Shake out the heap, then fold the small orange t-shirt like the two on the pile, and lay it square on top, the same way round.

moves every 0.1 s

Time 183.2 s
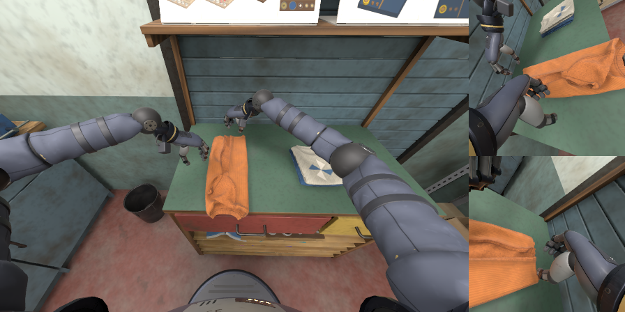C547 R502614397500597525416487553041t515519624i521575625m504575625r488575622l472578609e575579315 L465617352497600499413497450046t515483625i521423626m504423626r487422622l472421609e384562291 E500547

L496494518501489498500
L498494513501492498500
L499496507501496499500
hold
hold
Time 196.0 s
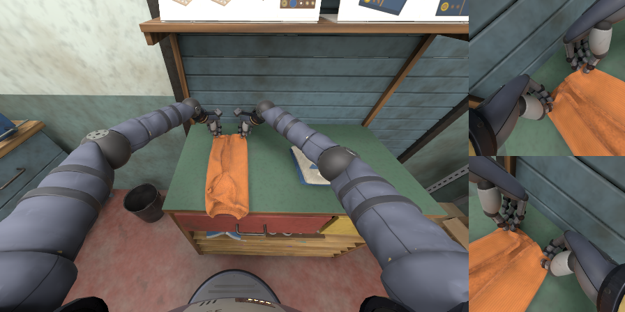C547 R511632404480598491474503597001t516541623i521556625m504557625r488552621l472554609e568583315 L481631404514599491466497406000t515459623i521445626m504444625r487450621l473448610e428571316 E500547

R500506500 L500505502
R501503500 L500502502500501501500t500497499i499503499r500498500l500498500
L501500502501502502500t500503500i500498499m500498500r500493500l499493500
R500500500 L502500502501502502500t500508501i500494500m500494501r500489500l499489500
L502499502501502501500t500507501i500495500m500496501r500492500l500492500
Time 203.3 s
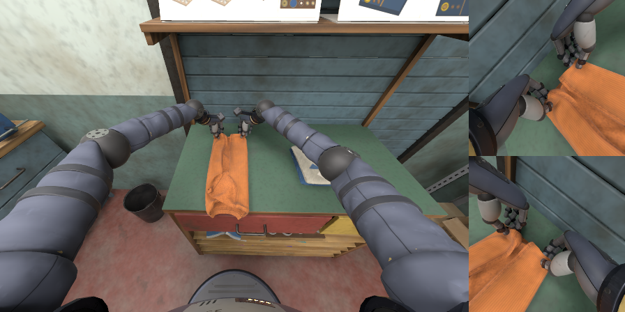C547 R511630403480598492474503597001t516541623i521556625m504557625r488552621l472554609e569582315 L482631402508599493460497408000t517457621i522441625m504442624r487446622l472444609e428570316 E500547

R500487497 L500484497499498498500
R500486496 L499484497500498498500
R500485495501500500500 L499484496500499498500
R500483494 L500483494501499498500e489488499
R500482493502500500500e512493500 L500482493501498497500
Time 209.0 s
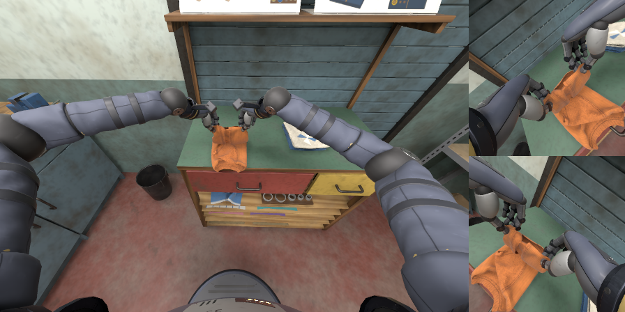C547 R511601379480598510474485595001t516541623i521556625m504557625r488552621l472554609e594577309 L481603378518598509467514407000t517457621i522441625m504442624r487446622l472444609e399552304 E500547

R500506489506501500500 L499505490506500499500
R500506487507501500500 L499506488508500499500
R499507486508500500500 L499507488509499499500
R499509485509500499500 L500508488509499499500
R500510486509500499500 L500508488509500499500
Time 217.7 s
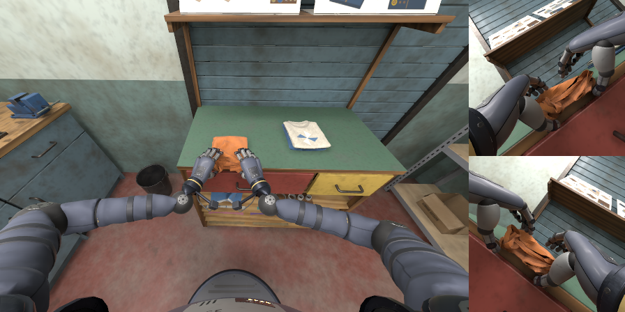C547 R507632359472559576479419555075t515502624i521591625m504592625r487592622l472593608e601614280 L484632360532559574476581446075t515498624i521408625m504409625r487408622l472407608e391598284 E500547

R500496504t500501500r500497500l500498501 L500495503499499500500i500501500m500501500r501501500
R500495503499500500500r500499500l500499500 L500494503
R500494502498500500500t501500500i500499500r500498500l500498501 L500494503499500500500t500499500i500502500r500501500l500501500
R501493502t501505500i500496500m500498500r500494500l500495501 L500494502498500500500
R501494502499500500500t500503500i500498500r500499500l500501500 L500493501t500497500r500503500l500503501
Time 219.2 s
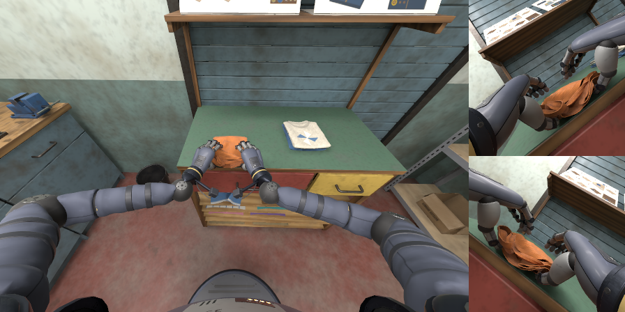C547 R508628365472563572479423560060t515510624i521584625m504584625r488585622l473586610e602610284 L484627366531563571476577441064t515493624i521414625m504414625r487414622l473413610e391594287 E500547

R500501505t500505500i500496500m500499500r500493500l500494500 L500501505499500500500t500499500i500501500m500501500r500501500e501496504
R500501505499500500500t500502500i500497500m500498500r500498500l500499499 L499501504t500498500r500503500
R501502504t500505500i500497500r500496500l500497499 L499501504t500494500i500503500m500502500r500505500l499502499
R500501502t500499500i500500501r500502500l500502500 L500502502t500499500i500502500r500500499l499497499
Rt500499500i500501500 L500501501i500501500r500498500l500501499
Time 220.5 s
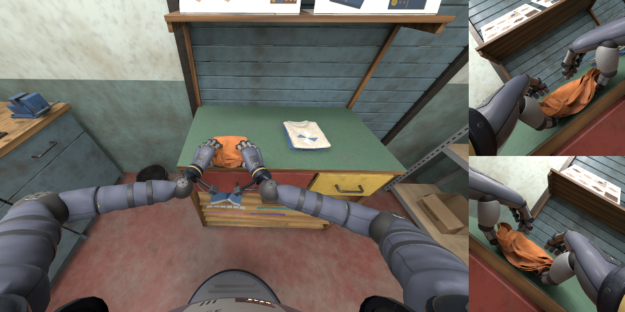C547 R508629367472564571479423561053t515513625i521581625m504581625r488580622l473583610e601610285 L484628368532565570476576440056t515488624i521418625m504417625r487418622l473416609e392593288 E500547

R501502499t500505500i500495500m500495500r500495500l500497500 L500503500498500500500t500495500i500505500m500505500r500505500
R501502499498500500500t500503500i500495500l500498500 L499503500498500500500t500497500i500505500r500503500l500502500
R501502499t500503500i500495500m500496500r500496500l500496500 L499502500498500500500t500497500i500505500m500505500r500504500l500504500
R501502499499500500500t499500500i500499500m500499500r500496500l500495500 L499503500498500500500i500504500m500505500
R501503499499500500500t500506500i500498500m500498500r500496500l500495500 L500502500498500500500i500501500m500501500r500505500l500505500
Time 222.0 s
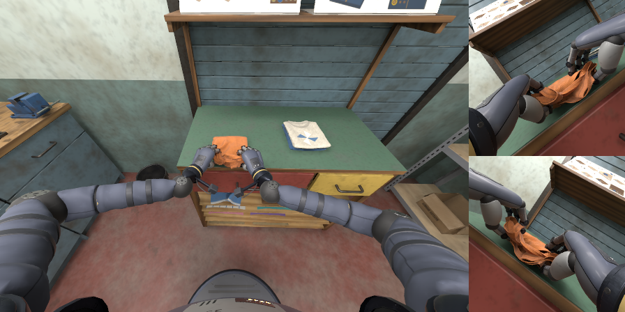C547 R509632365471569567479427566020t515530624i521564625m504566625r488562622l472564610e602609285 L484632367531571563476570433007t516460621i521439624m504436624r488438622l473436609e392592289 E500547

Rt502517495i500491498m500494499r500498500
Rm500495499l500498500 Li500507498m500504499r500503500l500502500
R500500500t501509497i499494499m500496499r500498500l500498500 Lt500490496i500509497m500504499r500503500l500503500
Rt501509497i499493498r500497500l500497500 Lm501504499
Rt501510497i499492498m500496499r500497500 Lt500489496
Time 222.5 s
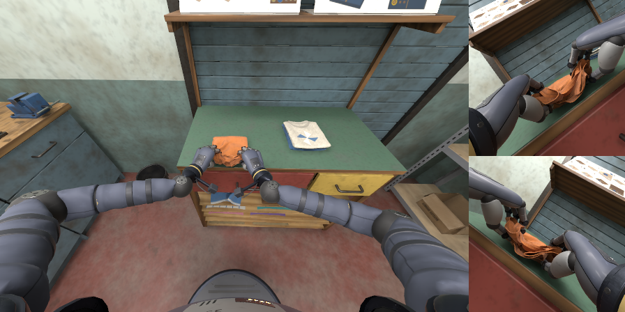C547 R509632365471568567479427565005t516540622i520559624m504560624r488558622l472560610e602609285 L484632367531571563476570433006t517460622i521440625m504439624r487442622l472441609e392592289 E500547

Rt501511496l500498500 Lm500504499
Rm500496499r500498500l500498500 Li499509497r500502500
Rt501512496i500491497m500496499r500498500 Lm500504499l500501500
Rl500498500 Lt500488496i499510497
Rt501513495r500498500 Lm500504498
Rm500495498 Ll500501500
Ri500490497 Lm500505498r500502499
hold
Rl500499500 Li500511497
R500498500t501514495r500499499 L500498499t501487495
R500495500499500500500 L500496499
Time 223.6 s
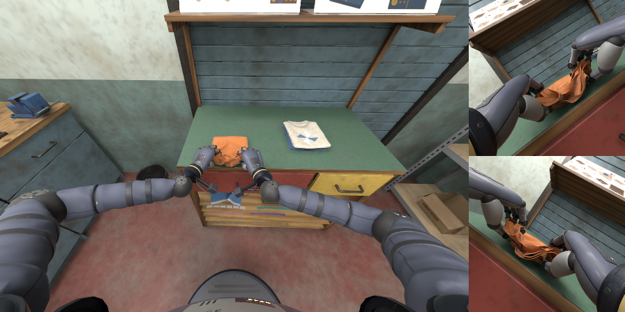C547 R509631365471569567479428566004t516539622i521559625m504559624r487555622l472556610e602609285 L484632367531571563476570433005t517460622i521440626m504440625r487444622l472443609e392592289 E500547

R500492500r500498500 L499492499i499511496l500501500
R500489500499500500500m501495499 L500489499m501505499
R500487500499500500500 L500487499e497491502
R501486500499500500500i499489496l500499500 L500486499e497490503
R501486500499500500500m500495498 L500486498t500486495i500511496m500505498r500502500e496490502
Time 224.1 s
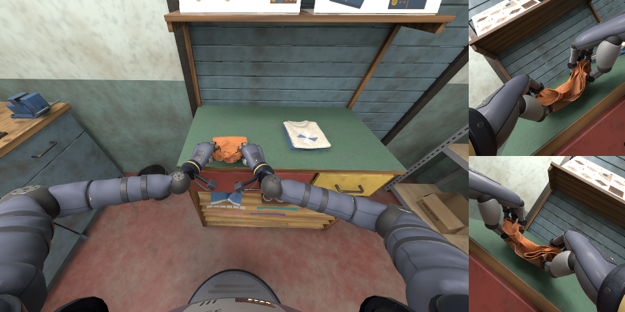C547 R509625365471570565479429567004t516539623i521558625m504559625r487554622l472555610e603606287 L483625366531571563476570433005t517460623i521440625m504440625r487444622l472443609e390588290 E500547

R500487499498500500500 L500487498
R500489500 L499489499l500501500
R500492500 L499492500t500485494i499512496
Rt501515495 L500496500
hold
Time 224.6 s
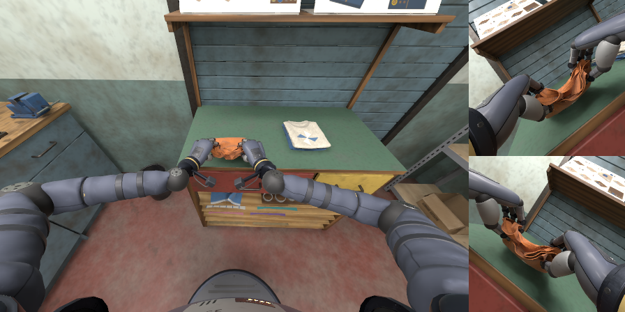C547 R509621365471571564479430568004t516539623i521559625m504559625r487554622l472555610e604604289 L483621366531571563476570432005t517460623i521440626m504441625r487446622l472444609e389585290 E500547

Rt501515494r500499499
R500499500m500494498r500498499l500499500 Lm500506498
Rt501515494
R500497501499500500500i499488496 L500497501
R501494503498500500500 L500493503498500500500r500501500
R501490506496500500500t501516494 L500489505496500500500
R500487507495500500500 L500487507495500500500l500501500
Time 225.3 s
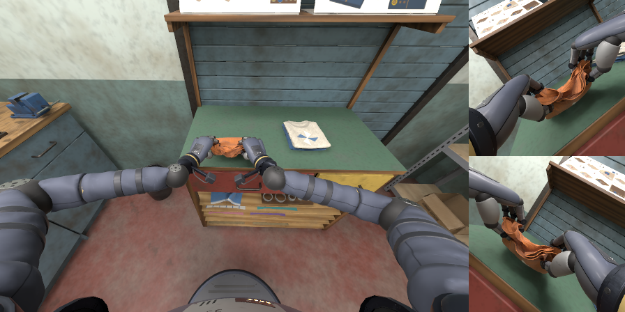C547 R509618367471573562479432571004t516539623i520558625m504558626r487553621l472554610e604601290 L483618367531573561476568430005t517460623i521440626m504441625r487446622l472444609e389583291 E500547

R500484509494500500500m501494497 L500485508494500500500
R501483510494500500500e501480513 L500484509494500500500
R501484511494500500500e501479513 L500484510493500500500
R501486511493500500500 L500485511493500500500
R500487511493500500500 L500486512493500501500
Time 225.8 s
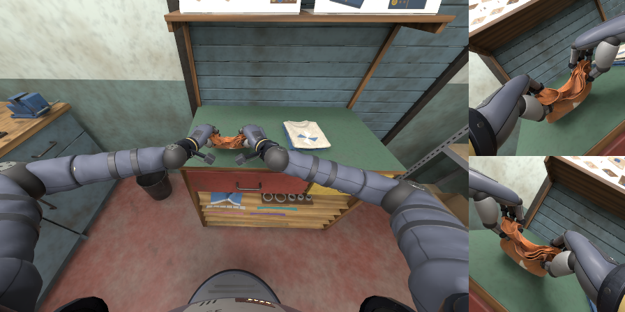C547 R510610372471580553479441578004t516539623i520558625m504558625r487553621l472554610e604591297 L483610372531580551476559423005t517460623i521441626m504441625r487446622l472445609e390573295 E500547

R500487512493500500500 L500488512493500501500
R501488515492500500500 L500489514493500500500e506476509
R501489516492500500500 L500489516492500500500i499512496r500501500
R500490517491500501500 L500489517491500500500
R500490517491500501500 L500490517491500500500t501484494
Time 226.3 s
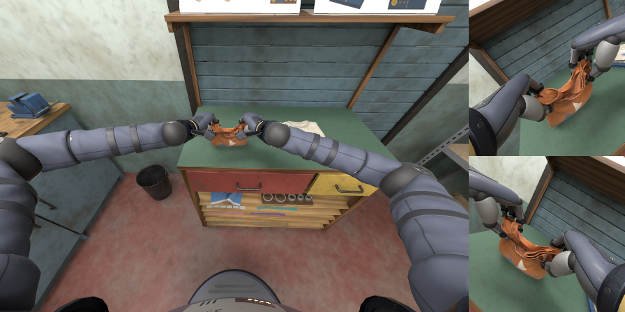C547 R510605380471587540480454586004t515539623i520558625m504558625r487553621l472554610e601582303 L483605380531587538476546415005t516461623i520441626m504442625r487446622l472445609e394561300 E500547

R501490517492500500500 L500490517492500500500i500512496
R501491515493500500500 L501491516492500501500
R501492513494500500500 L500492513493500501500i500512496
R501494511495500500500 L500494510495500500500r501501499
R500496507497500500500 L500496507497500500500m501505498
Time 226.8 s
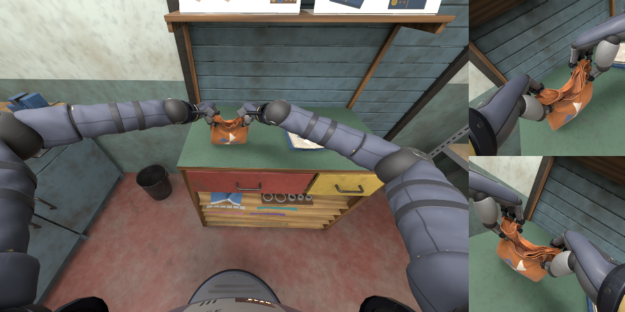C547 R510601387470591528480466592004t515539623i520558625m504558625r487553621l472554610e597575308 L484601388531591526475534409005t516461623i521441626m504442625r487447622l472445609e400550304 E500547

Li499512496
Lr500501500
hold
Lm500505498
Ll500501500
Lt501482493
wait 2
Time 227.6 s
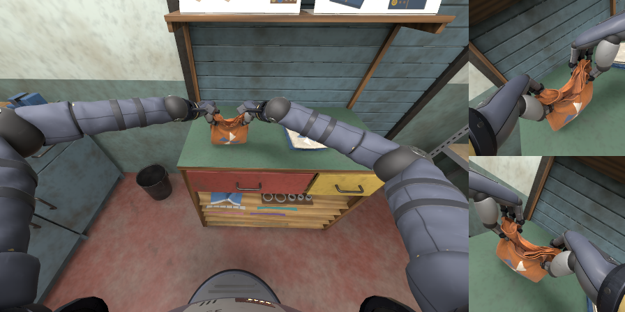C547 R510600388470592527480466592004t515539623i520558625m504557625r487553621l472554610e597575308 L483600389530592525475533409005t516461624i521442626m504442625r488447622l472446609e400549305 E500547

Li500513496
hold
Lr500501500
Lm500506498
hold
R500497500499500500500 L500497500499500500500i499513495
R500493500498500500500e500491502 L500493499498500500500t501481493r500501500l500501500
R500489499497500500500 L500489499498500500500e502487499
R500486499496500500500 L500486499497500500500
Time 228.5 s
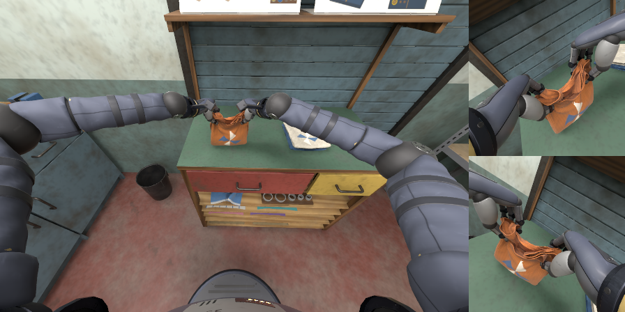C547 R510598388470592524480469593004t515539623i520558625m504557625r487553621l472554610e597571309 L483598388531592523476531408004t517462624i521442626m504443626r487448622l472447609e401546304 E500547

R500484499496500500500 L500484500496500500500r500502499
R500484500496500500500 L499484500496500500500
R500485500496500500500 L499485500496500500500
R500486499497500500500 L499486499496500500500
R501486497497500500500 L500486497497500501500
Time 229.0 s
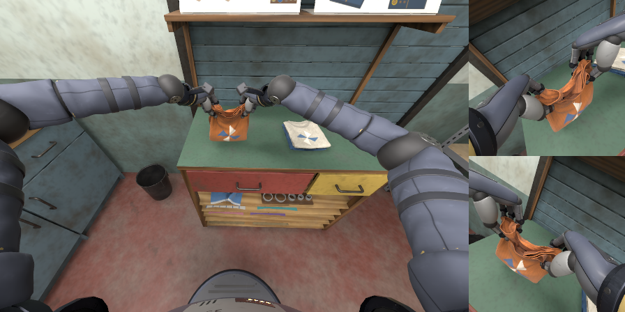C547 R510589387470594518480475595004t515539624i520558625m505557625r487553621l472554610e595566310 L483589388531594516476524406004t517462624i522442626m504443626r487449622l472447609e402540304 E500547

R502488494497500500500 L501488494497500501500
R503489489498500500500 L503488489497500500500e499489496
R505488485498500500500 L503488484
R506488481497499500500 L504489480498500500500
R506489477 L505490477497500500500t501480492
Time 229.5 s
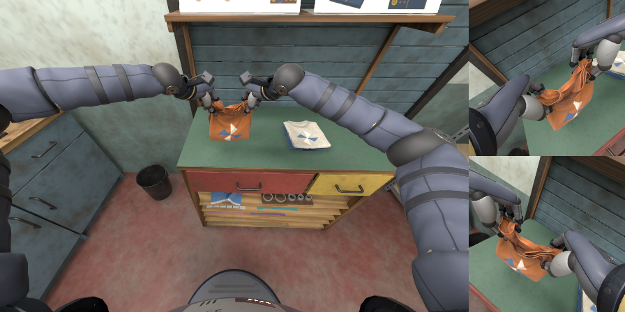C547 R512583381470594513479480596004t515538624i520558625m505557625r487553621l472554610e598563309 L485583381530595512476520405004t517462624i522442626m504443626r487449622l472447609e401535302 E500547

R507491475498500500500 L506490475
R508492474498500500500e515494491 L507491473498500500500
R508492474e516491490 L508492473
R508493474499499500500e515494490 L508493474499499500500e497490493
R509495474 L508495474e498491494
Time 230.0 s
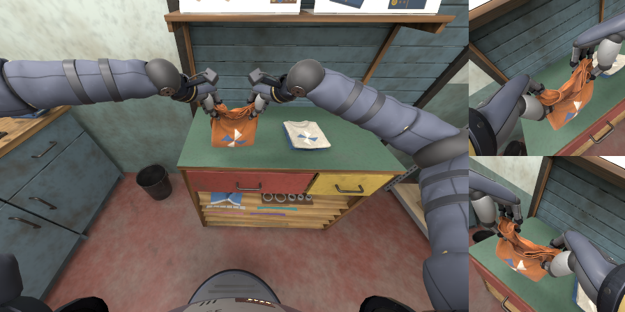C547 R516579366470595511479482596004t515538624i520558625m505557625r487553621l472554610e607560304 L489579367530595510477517404004t516462624i522442626m504443626r487449622l472447609e398530298 E500547

R510496474 L509496473e498492495
R510497472 L510496472e500493496
R511497470 L511496470e500493496
R512497468499499500500 L512497468e501493497
R512497468 L512498467e503492498
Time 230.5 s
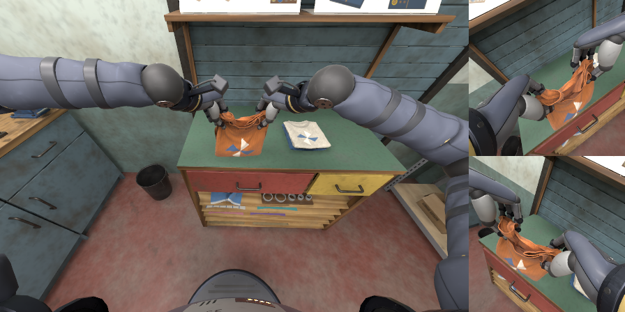C547 R522577350470595510478483596004t515538624i520558625m505557625r487553621l472554610e616559296 L494577350530595510477517404004t516462624i522442626m504443626r487449622l472447609e398526295 E500547

R511497470 L511498469499499500500
R510498473 L510498472
R509499477 L509498477
R507498482500499499500 L507499482
R504499489 L504499488
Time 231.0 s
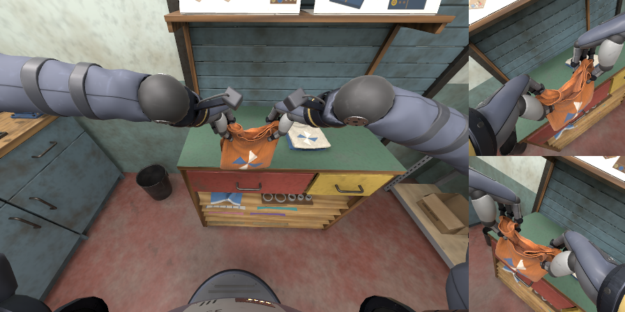C547 R527576336470595510477482596004t515538624i520558625m505557625r487553621l472554610e623559288 L499576336530595509478517404004t516462624i522442626m504443626r487449622l472447609e400523295 E500547

hold
R500500499
hold
L500500500
hold
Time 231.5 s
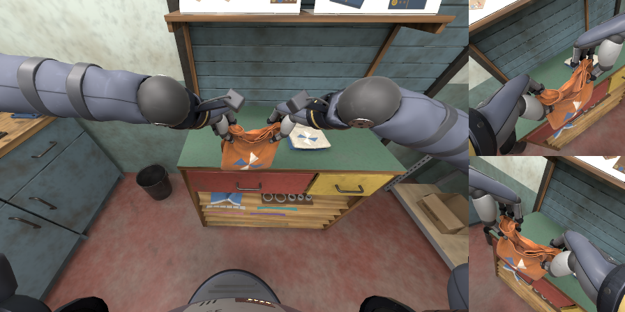C547 R528576335470595510477483596004t515538624i520558625m505557625r487553621l472554610e623558288 L500576335530595509478516404004t516462624i522442626m504443626r487449622l472447609e400523295 E500547

hold
hold
hold
hold
hold
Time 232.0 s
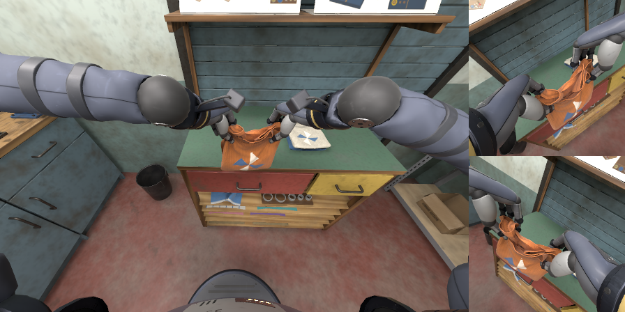C547 R528576335470595510477483596004t515538624i520558625m505557625r487553621l472554610e623558288 L500576335530595509478516404004t516462624i522442626m504443626r487449622l472447609e400523295 E500547

hold
hold
hold
hold
hold
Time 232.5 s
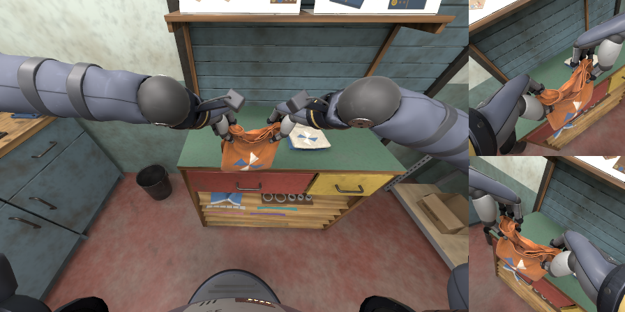C547 R528576335470595510477483596004t515538624i520558625m505557625r487553621l472554610e623558288 L500576335530595509478516404004t516462624i522442626m504443626r487449622l472447609e400523295 E500547

hold
hold
hold
hold
hold
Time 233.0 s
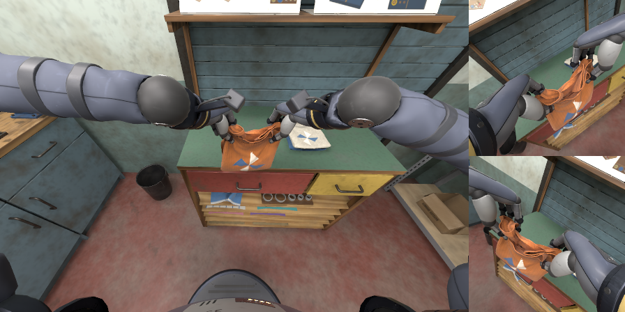C547 R528576335470595510477483596004t515538624i520558625m505557625r487553621l472554610e623558288 L500576335530595509478516404004t516462624i522442626m504443626r487449622l472447609e400523295 E500547

hold
hold
hold
hold
hold
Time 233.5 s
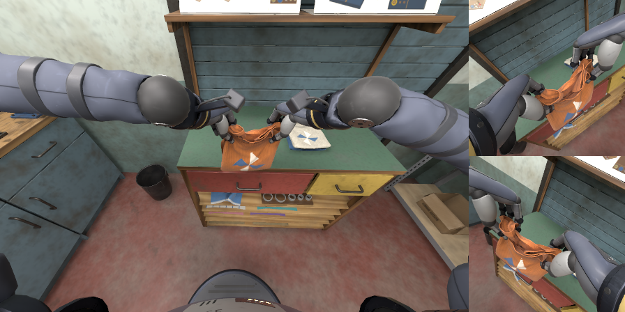C547 R528576335470595510477483596004t515538624i520558625m505557625r487553621l472554610e623558288 L500576335530595509478516404004t516462624i522442626m504443626r487449622l472447609e400523295 E500547

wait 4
B500500497
B500500491
B500500482
B500500473
R502500500 L502500500 B500500464
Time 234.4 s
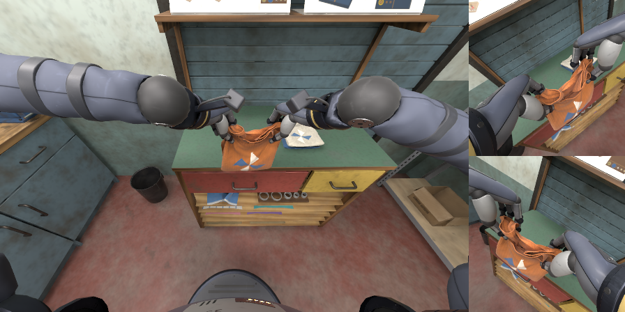C547 R528576335470595510477483596004t515538624i520558625m505557625r487553621l472554610e624558288 L500576335530595509478516404004t517462624i522442626m504443626r487449622l472447609e400523295 E500547

B500500457
B500500449
B500500443
B500500437
B500500432
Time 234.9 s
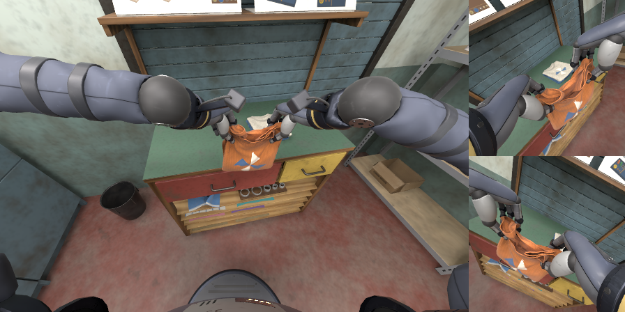C547 R528576335470595510477483596004t515539623i520558625m505557625r487553621l472554610e624558287 L500576335530595509478516404004t517462624i522442626m504443625r487449622l472447609e400523295 E500547

R501500499 L501499499 B500500427
B500500424
B500500421
B500500420
R500499500 B500500420
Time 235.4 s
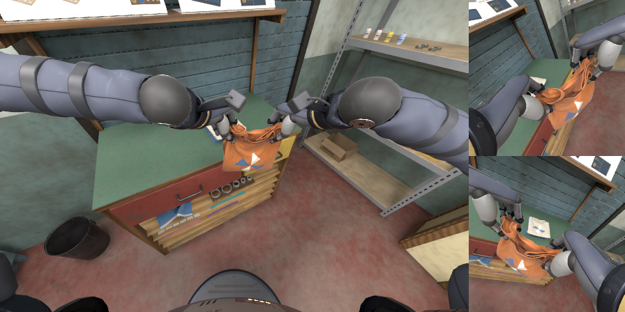C547 R528576335470595510477483596004t515539623i520558625m505558625r487553621l472554610e624558287 L500576335530595509478516404004t517462624i522442626m504443625r487449622l472447609e400523295 E500547

B500500420
B500500421
B500500424
B500500427
B500500432
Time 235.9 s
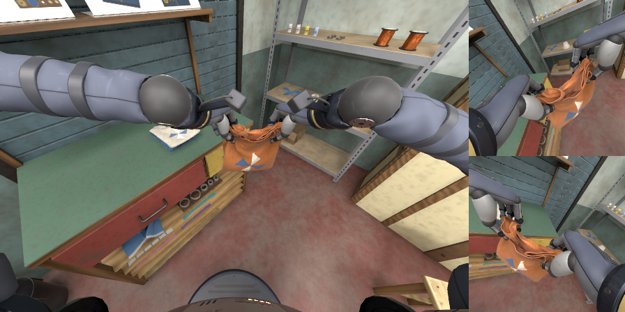C547 R528576335470595510477483596004t514539623i520558625m505558625r487553621l472554610e623558287 L500576335530595509478516404004t518462624i522442626m504444625r487449621l472447609e400523295 E500547

B500500437
L499500500 B500500443
B500500450
B500500458
B500500465
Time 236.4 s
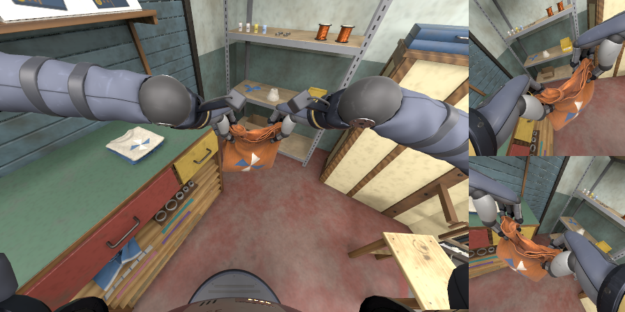C547 R528576335470595510477483596004t514539623i520558625m505558625r487553621l472554610e623558287 L500576335530595509478516404004t518462624i522442626m504444625r487449621l472447609e400523295 E500547

R499500500 B500500473
B500500483
R498500500 L498500500 B500500492
B503500498
B511500500
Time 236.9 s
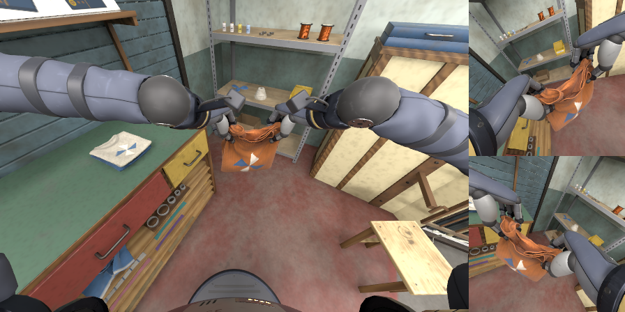C547 R528576335470595510477483596004t514539623i520558625m505558625r487553621l472554610e623559288 L500576335530595509478516404004t518462624i522442626m504444625r487449621l472447609e400523296 E500547

B521500500
L500501503 B531500500
B541500501
B550500501
L500500502500500500500 B556500500
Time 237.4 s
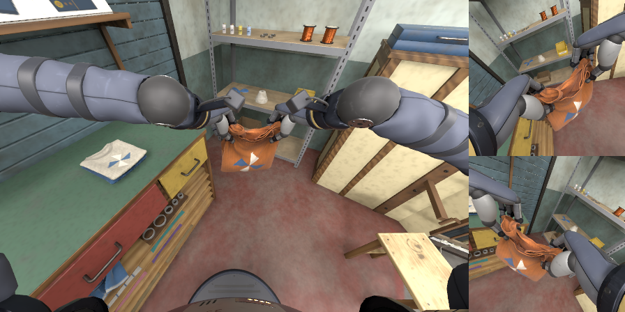C547 R528576335470595510477483596004t514539623i520558625m505558625r487553621l472554610e623558288 L500576335530595509478517404004t518462624i522442626m504444625r487449621l472447609e400523296 E500547

B560500500
B564500500
L500500500 B566500499
B566500499
B564500500
